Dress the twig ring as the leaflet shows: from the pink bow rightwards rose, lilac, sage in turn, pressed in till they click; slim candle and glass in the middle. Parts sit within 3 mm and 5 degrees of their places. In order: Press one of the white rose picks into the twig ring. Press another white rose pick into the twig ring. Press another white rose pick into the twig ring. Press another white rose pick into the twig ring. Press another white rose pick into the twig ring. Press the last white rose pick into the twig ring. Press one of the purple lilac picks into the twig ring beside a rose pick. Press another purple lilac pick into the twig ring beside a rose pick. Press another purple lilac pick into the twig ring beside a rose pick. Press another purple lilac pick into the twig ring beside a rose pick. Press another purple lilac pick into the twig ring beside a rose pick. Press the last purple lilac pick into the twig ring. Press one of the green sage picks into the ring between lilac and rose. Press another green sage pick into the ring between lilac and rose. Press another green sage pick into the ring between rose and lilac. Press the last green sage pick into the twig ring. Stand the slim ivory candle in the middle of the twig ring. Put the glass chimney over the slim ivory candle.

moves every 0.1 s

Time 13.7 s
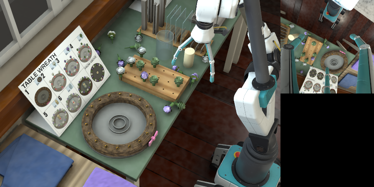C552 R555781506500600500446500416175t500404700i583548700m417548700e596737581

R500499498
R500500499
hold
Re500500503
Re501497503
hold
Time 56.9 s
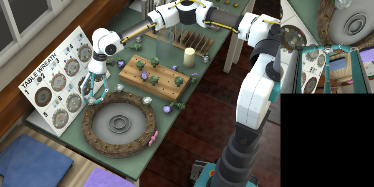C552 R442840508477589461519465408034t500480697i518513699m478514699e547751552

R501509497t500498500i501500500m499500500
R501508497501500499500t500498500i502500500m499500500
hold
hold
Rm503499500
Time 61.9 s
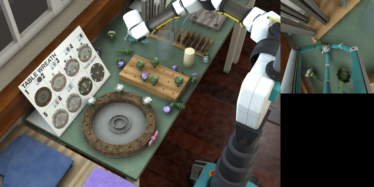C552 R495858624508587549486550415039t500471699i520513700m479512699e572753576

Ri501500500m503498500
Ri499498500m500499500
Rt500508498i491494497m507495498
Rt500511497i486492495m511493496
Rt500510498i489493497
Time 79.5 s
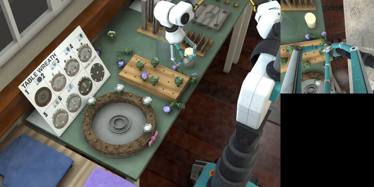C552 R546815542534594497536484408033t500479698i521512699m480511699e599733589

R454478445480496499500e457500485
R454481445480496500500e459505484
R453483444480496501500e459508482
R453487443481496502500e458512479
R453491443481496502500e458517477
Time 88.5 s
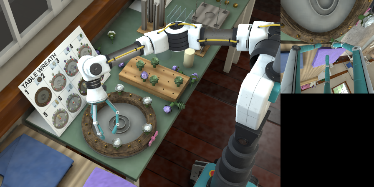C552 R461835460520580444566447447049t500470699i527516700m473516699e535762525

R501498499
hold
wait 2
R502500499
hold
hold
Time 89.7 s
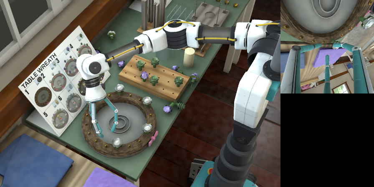C552 R459835463519581445566448447049t500470699i527516700m473516699e534762529

B527483500
B519488500
hold
hold
hold
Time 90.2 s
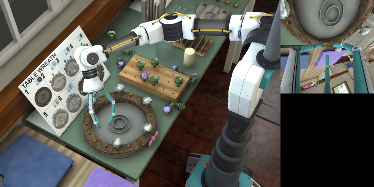C552 R457834473519580444567447447049t500470699i527516700m473516699e530762538

hold
hold
hold
hold
hold
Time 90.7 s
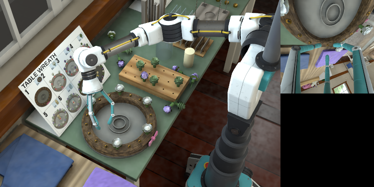C552 R456835472519581444566447447049t500470699i527516700m473516699e530762537

hold
hold
R501499512t500498500i501500500m499501500
R502499527
R502499548502501500500
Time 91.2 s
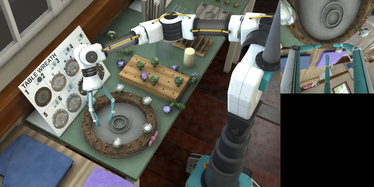C552 R456835477519581444566447447051t500468699i527516700m473516699e531762540

R503497562505503500500m499500500e509493529
R504494570510505500500e512486535
R505492573514508500500e514481538
R505491573518510501500
R504491573519511501500
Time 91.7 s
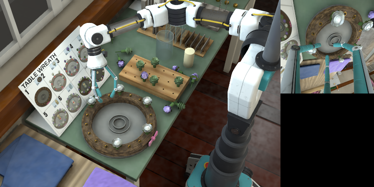C552 R457833510513590458560459431052t500468699i528516700m472516699e537756556

R504493573519511501500
R504495573518511502500e516483527
R504497574517511503500e516484526
R504498574517511503500e516486523
R504500575516511503500e517491521
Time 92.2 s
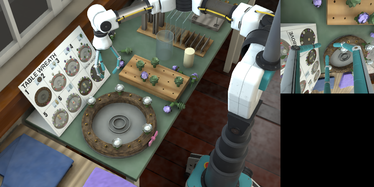C552 R459832545505598481547481414052t500468699i528516700m472516699e545749569

R504501575516510504500e516494520
R504502576515510504500e517496518
R505504575515510505500e515497517
R504505575515511505500
R504506574516511506500
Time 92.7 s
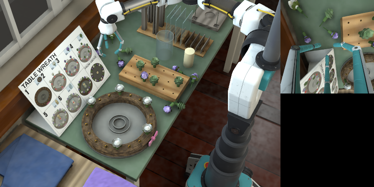C552 R460835581497600504533504406052t500468699i528516700m472516699e553747578

R504507574516511507500
R504510573516511508500
R504513572516512509500e510509509
R504515568516512509500
R503517560514510508500
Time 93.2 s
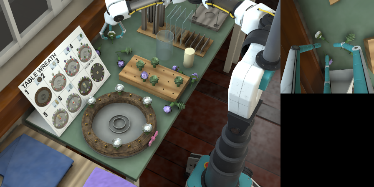C552 R461840615489595528514529405052t500468699i528516700m472516699e559749583

R502518550511507507500
R500518536507504504500
R499517522
R499510510
R500505503501500501500
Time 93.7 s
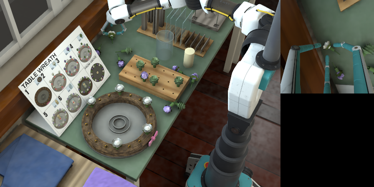C552 R461847629486592536508537407052t500468699i528516700m472516699e558756581

hold
hold
hold
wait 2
R501497498
hold
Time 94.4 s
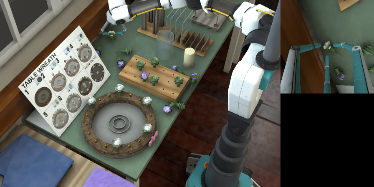C552 R461847629486592536508537408052t500468699i528516700m472516699e558756581

hold
hold
R499506501
R497514503
R496521505
R496522506500501500500
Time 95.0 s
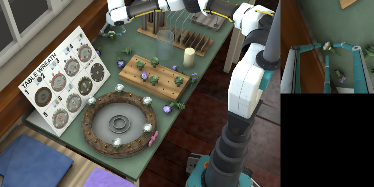C552 R460851630486592536508537407052t500468699i528516700m472516699e556759578

R497518506
R498514504t500502500i498499500m502499500
R499507502t500504500i496498500m504498500
Ri496498500
Rt500504500i496498500m504498500
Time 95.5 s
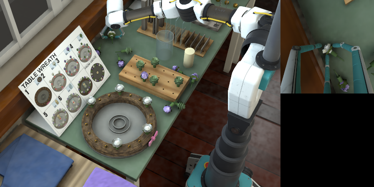C552 R458858633486592536507537407045t500471699i524514699m475515699e551765572

Rt500504500i496497500m504497500
Rt500504500i496497500m504497500
Rt500504500i496497500m504498500
Rt500499500i499500500m501500500
Rt500505498i492495497m508495497
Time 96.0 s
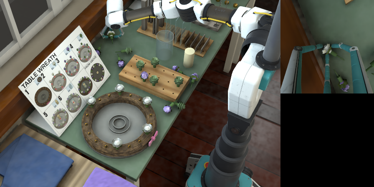C552 R458858633486592536507537407037t500475699i521512700m479512700e551765572

Rt500512496i484491494m516491494
Rt500517495i479488492m520488492
R502498498i481488493m519488494
Rm517487494
hold
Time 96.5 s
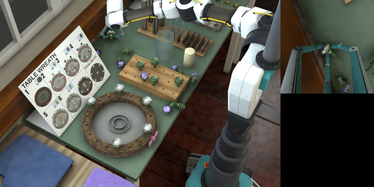C552 R458858633486592536507537407032t500476698i518511699m481512699e551765572

R502496498i483488494
R503487495
R506477491500501500500e512482518
R514467485499506500500
R524464480499513500500i484487494
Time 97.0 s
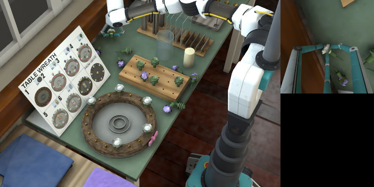C552 R460852630487592536505537407032t500476698i518511699m481511699e555759578

R535469474498520499500
R544478470498525499500
R551489467498528499500e527488521
R553497467500528499500m516487494e525493518
R552507468500528499500e520500513
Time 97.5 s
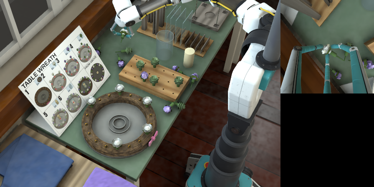C552 R477844619498593537476535410032t500476698i518511699m481511699e569751590

R547516470501526499500e514508508
R537524477501522499500i484486494m516486494
R527529483501516499500
R515528490500509499500
R507523494
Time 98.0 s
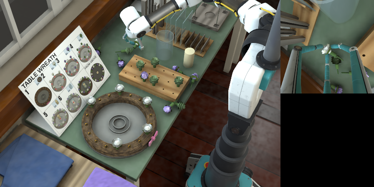C552 R495852609511592537448537423032t500476698i518510699m481511699e573756592

R502513497
R501506498
hold
hold
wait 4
R500498500i485486493m515485494
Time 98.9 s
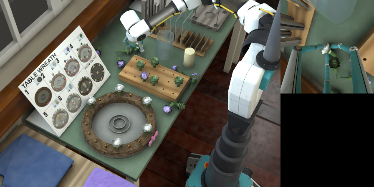C552 R496858608512592536447537424032t500476698i518510699m481511699e573758591

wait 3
Rt500512497i489489496m512490496
R501498498t500504499i496496499m504497499
Rt500499500i501500500m499500500
Rt500499500i501501500m499501500
Rt500499500i501501500m498501500
